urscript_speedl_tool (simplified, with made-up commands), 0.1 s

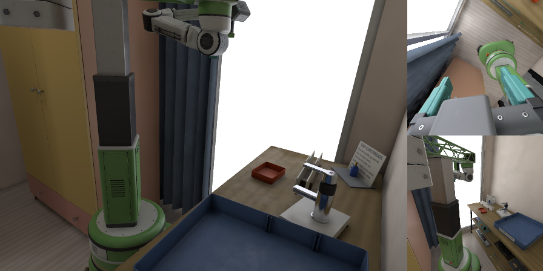R 56 55 1456, 0 100 0, 13 0 -99, 94. Base. Camera 582, 2 34 94, 100 -5 0

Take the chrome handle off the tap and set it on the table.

speedl(in_tool([0.000, 0.000, 0.000, 0.00, 0.00, 0.00]), a=5)
rq_move(0)
set_base([0.040, 0.016, 0.01])
